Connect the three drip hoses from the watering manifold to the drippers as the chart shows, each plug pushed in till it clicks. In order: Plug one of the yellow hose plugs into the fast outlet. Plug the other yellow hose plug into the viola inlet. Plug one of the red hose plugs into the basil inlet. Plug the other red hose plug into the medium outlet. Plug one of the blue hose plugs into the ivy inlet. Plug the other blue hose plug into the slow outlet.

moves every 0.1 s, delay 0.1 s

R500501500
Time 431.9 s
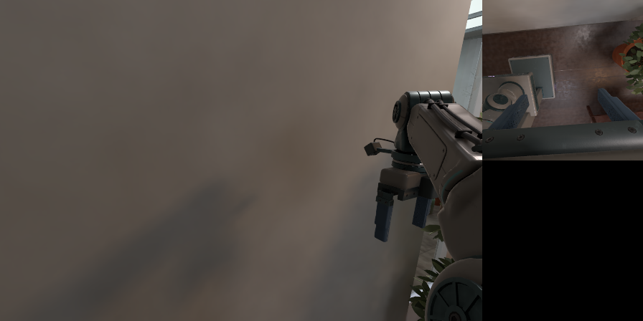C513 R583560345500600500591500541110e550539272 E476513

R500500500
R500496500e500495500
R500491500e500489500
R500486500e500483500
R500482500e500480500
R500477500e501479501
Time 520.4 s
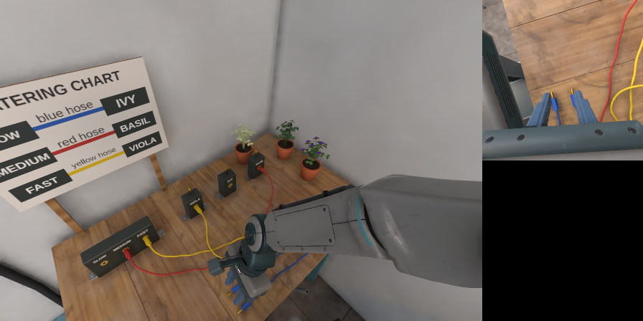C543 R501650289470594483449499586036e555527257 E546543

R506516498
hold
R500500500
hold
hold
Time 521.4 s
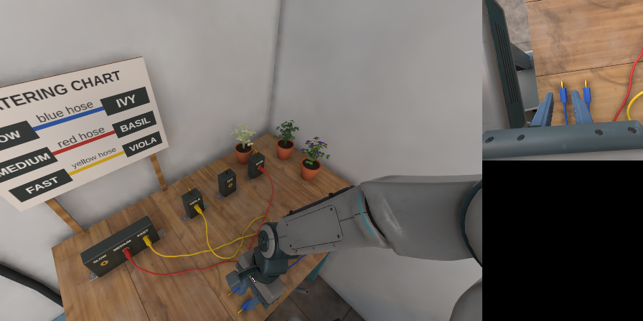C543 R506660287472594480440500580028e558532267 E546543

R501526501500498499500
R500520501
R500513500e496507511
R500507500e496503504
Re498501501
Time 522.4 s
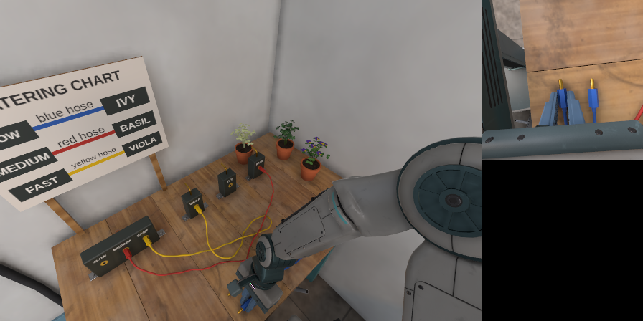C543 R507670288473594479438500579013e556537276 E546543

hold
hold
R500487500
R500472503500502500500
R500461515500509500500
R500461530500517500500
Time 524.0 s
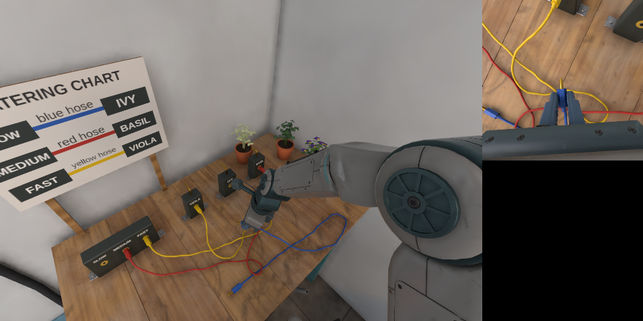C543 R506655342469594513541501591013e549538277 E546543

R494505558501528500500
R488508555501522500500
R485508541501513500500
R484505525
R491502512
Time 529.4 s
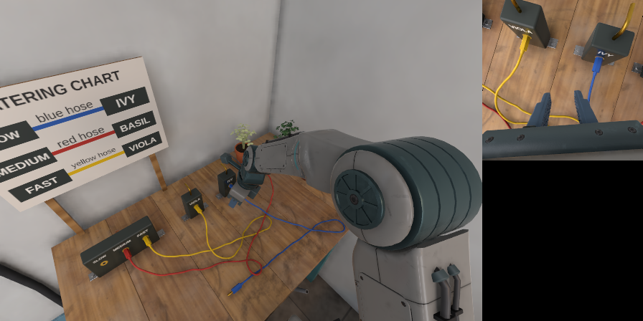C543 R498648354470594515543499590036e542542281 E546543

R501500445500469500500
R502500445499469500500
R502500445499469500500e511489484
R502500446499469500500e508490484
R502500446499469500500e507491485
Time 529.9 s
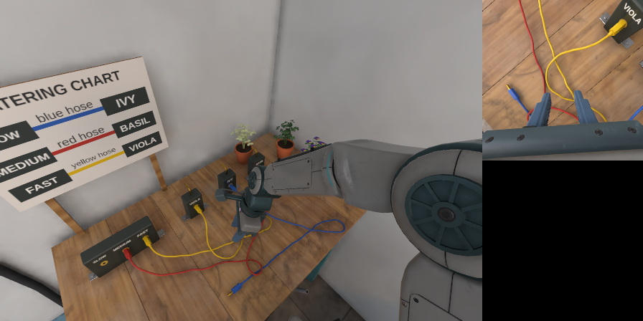C543 R499648325467594497487499599036e551534272 E546543

R503502447499469500500e505492486
R504506447499470500500
R503511453499473500500
R502518471499483500500
R501521488499493500500
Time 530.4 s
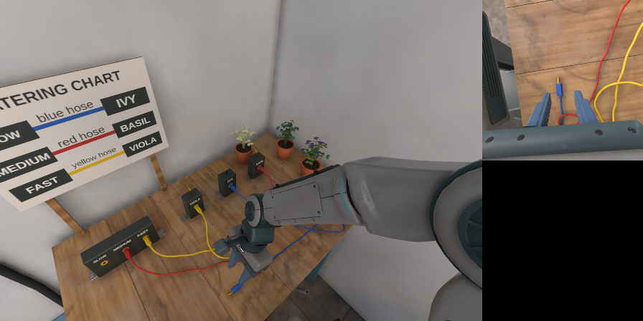C543 R500652299473594480439500579036e553531265 E546543

R500513497
hold
R501500500
hold
hold
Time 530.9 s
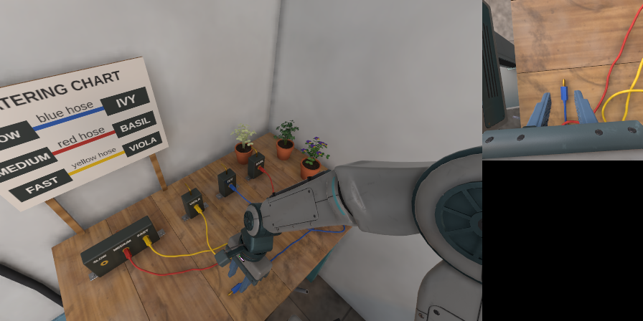C543 R500657297474594479437500578036e553533269 E546543

R500501500500500500492
R499507500
R499515500500501501500
R499523500500502501500
R499527500500502500500
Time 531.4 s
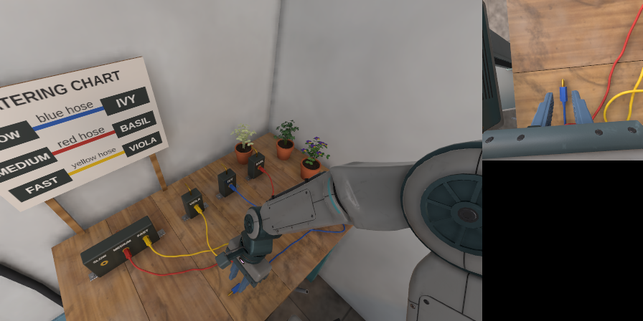C543 R500661297473594479438500578028e553535272 E546543

R499523500
R499517500
R500509500
R500504500
hold
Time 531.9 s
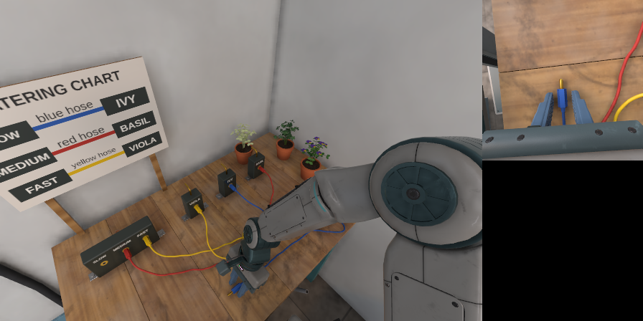C543 R500671298473594479439500579028e552541281 E546543

R500501499500500500472
hold
hold
hold
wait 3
Re504502502
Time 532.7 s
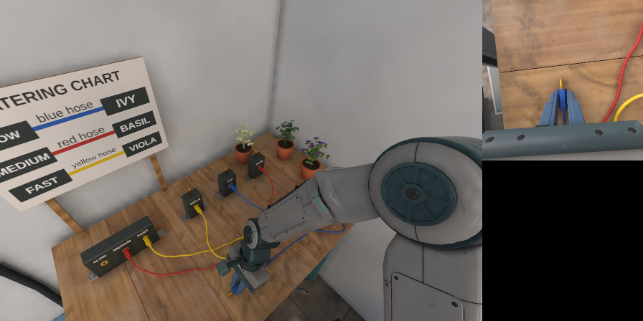C543 R500671298473594479439500579013e552541281 E546543

Re509503504
R499493500
R499480500
R491467499500505500500
R477459498500513500500
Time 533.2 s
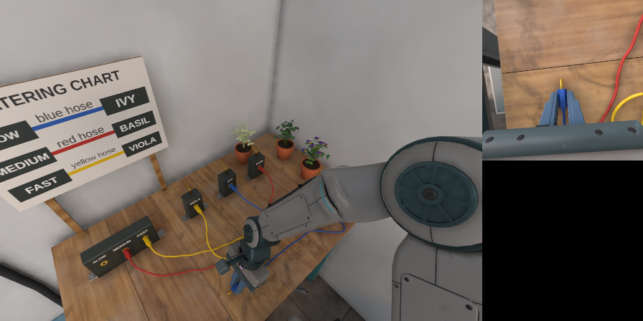C543 R499667297473594479439500579013e555539279 E546543

R460466498500522500500
R447483497500528500500
R442497497500531500500
R442501497501531501500
R443501497501532501500
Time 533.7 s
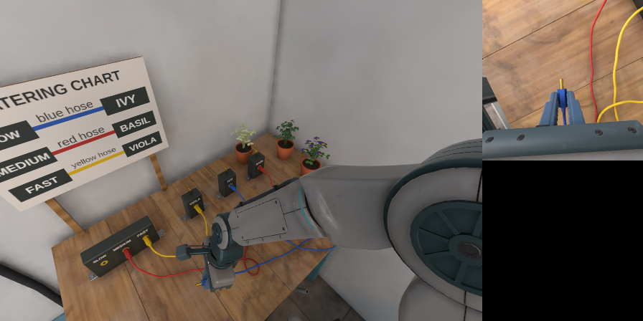C543 R478654296467594491476500597013e543532267 E546543

R443501497501532500500e454504485
R442501497500533500500e452507483
R442502497500533500500e449510479
R442501496501533500500e448513476
R442502497501533500500e447517472
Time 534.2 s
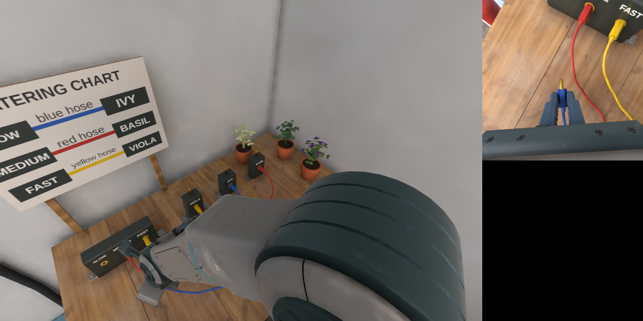C543 R443655294469594513540500592013e512537256 E546543

R443503501501531500500e449523476
R445506509501526500500e455530492
R454508517501519501500e466531507
R470508521
R485504516
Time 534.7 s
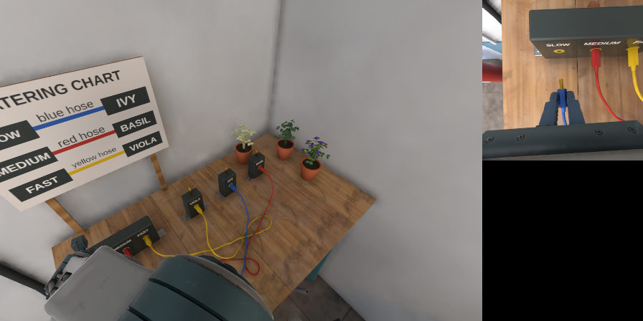C543 R416658298478594526576499565013e492551253 E546543

R495501508500500500500
hold
hold
hold
R501500501
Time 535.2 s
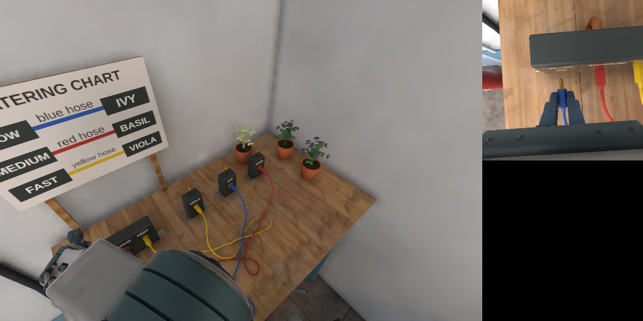C543 R413658301478594526576499564013e491552255 E546543

R499500503
R498500505
R497500505
R497499504500500501500
R497499504
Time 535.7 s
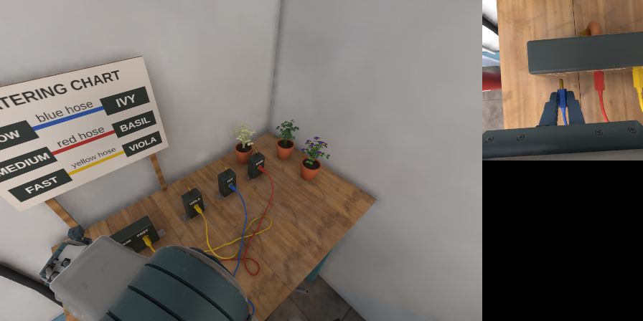C543 R412658303478594526576500564013e490553256 E546543

R497500504
R496500504
R496500504
R497500505
R496500506
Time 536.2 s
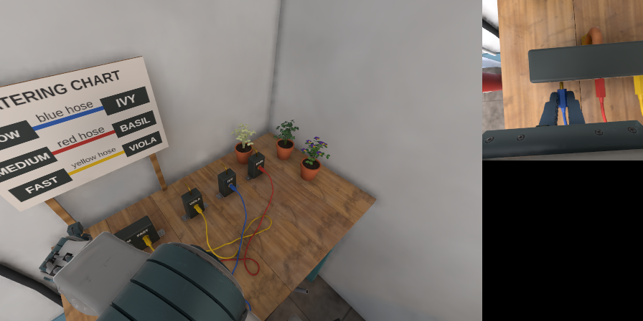C543 R410658305478594526576500564013e490555257 E546543

R495500507
R495500507
R495500507
R494500509
R493500510
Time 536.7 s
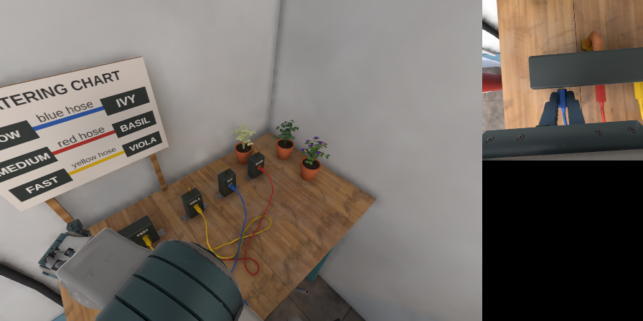C543 R409658307479594525576500564013e488557259 E546543

R492500510
hold
hold
R498500503
R501500499
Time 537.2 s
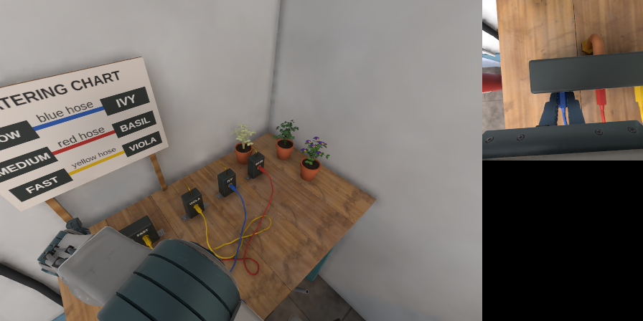C543 R408658308479594525577500564013e488558260 E546543

R502500498501500501500
hold
hold
R501499500500500500500
hold
hold
hold
R500500500
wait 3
R500500500500500500511
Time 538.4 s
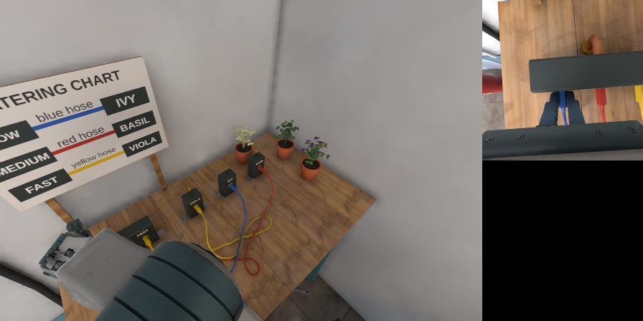C543 R409658307477594526577500564013e489556259 E546543

hold
hold
hold
R501496498500500500512
R505485495
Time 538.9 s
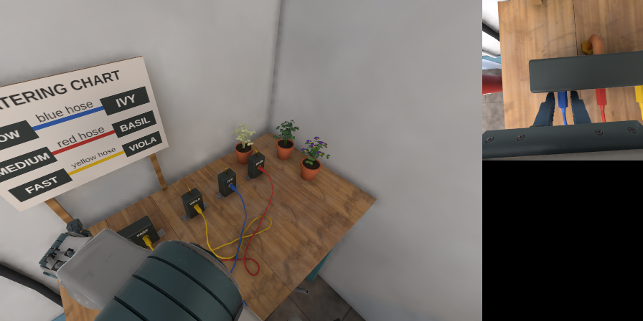C543 R409658307478594526577500564036e489557259 E546543

R509472489
R516459482
R521452475
R524450471
R524454471
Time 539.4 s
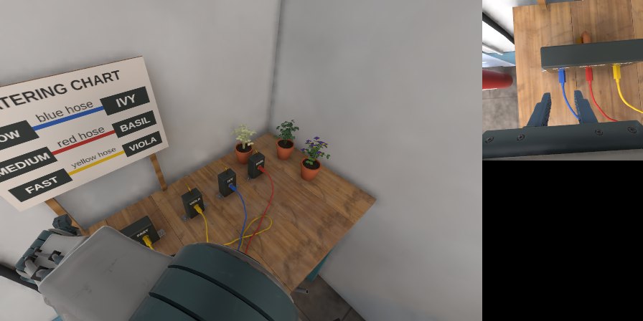C543 R416639298477594526576501565036e498544252 E546543

R520465477
R514477484
R506489492
hold
hold
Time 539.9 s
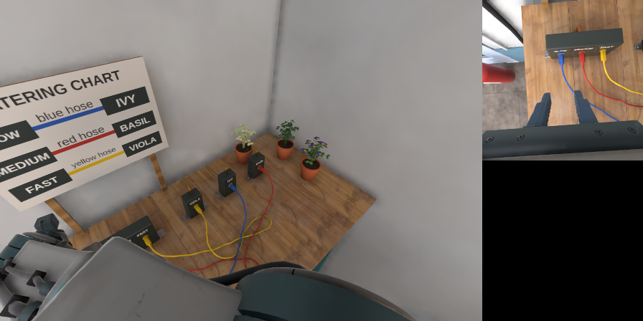C543 R424626289477594526576500564036e511533244 E546543

hold
hold
hold
hold
hold
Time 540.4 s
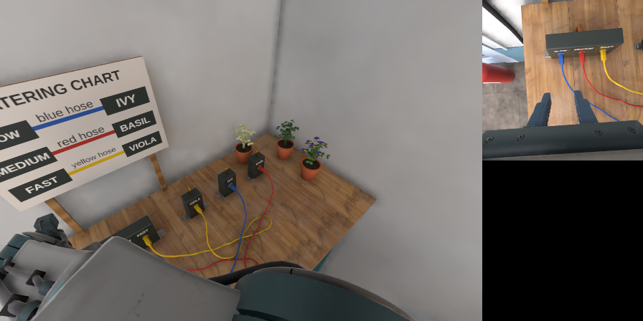C543 R423626289478594526576500564036e511534244 E546543

hold
hold
hold
hold
hold
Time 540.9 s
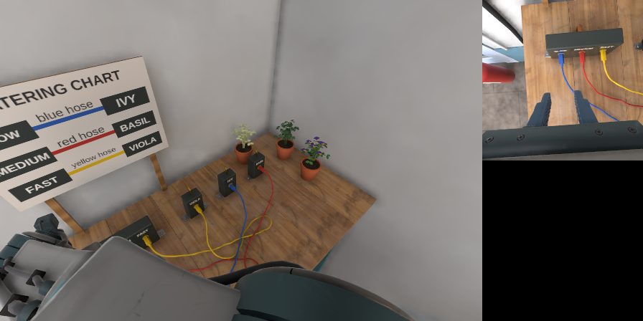C543 R423626289478594526576500564036e511534244 E546543

done
